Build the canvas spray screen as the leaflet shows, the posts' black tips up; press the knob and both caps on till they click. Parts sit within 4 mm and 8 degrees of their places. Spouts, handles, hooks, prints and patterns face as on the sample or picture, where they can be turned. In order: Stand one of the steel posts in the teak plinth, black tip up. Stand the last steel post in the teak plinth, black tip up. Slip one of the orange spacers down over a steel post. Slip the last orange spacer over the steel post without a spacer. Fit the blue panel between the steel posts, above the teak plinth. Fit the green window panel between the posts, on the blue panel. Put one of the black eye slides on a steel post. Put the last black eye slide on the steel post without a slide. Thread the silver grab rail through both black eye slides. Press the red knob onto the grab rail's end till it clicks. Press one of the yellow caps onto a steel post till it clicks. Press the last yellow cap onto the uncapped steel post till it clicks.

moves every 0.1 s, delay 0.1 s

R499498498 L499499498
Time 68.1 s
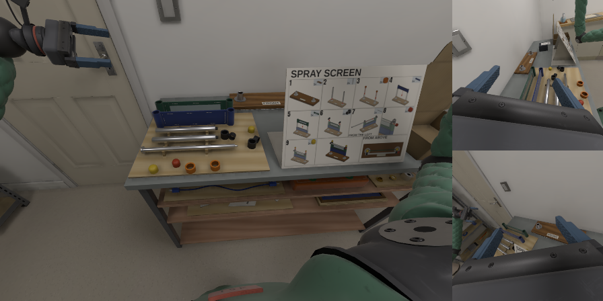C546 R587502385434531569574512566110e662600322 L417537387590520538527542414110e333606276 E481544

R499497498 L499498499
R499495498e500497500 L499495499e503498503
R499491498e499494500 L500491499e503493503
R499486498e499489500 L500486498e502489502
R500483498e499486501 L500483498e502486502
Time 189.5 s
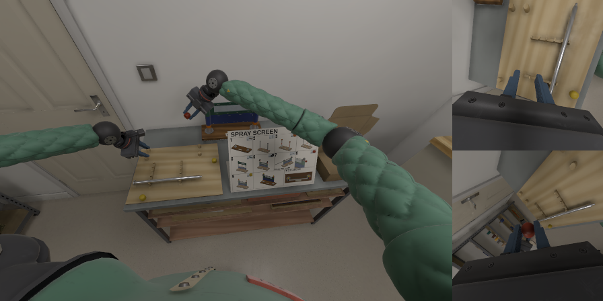C549 R458623410435576502569560460026e599604342 L408659379527589536510534407032e312565274 E508548

R522490530487515496500 L513536455
R523492530487515496500 L513541464
R523493530487515496500 L512544474e505518514
R523496530488514496500 L509536488
R523497531487515496500 L506525499
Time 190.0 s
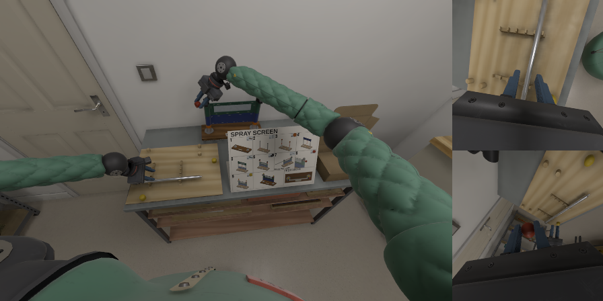C549 R470619428440580499556541428026e597595346 L414681361527589536510534407032e312569274 E508548

R523498530488515496500 L502512502
R523498529488515496500
R523499529488516496500
R523500530489516496500
R522503531489516496500
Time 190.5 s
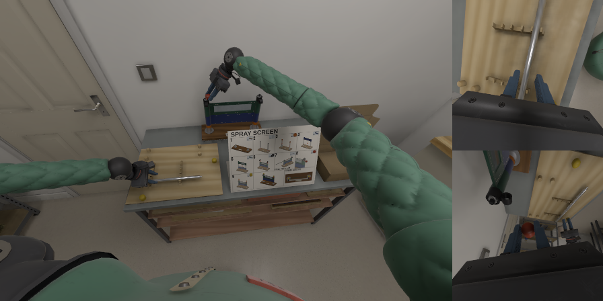C549 R480619442445583497538521410026e594590348 L414684362527589535510534406032e313571275 E508548

R519506531489516496500
R510512527489516495500
R501518521490515495500
R493518511494510497500
R491513502498505499500
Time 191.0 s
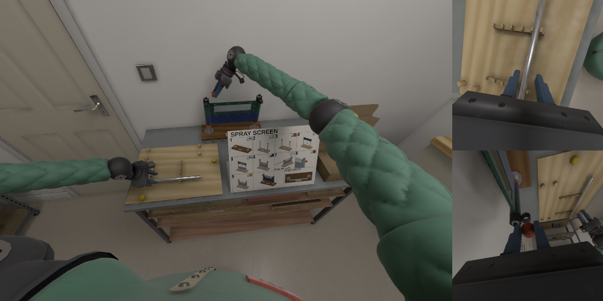C549 R485626456450586494513501401026e583584351 L414684362527589535510534406032e313571275 E508548

R494505498
R499501497
R501498498500500500500
hold
L501500499
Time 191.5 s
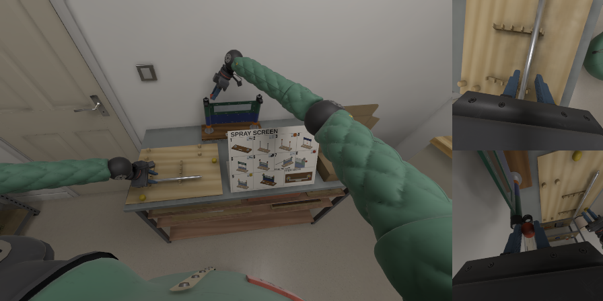C549 R483629457450587495511500401026e580585352 L414684362527589535510534406032e313571275 E508548

L501506501
L502513504
L504521507
L505525508
L504522507
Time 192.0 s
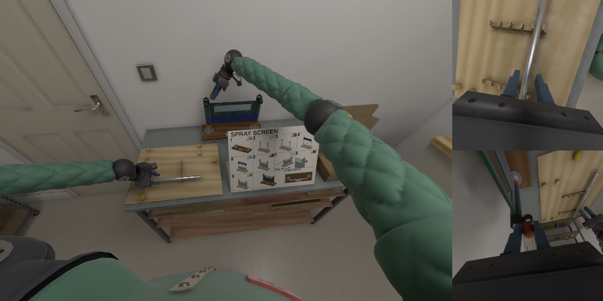C549 R483629457450587495511500401026e580585352 L415691364527589535510534406032e314575278 E508548

L504517505
L502508502501500500500
hold
hold
L501499498500500500468
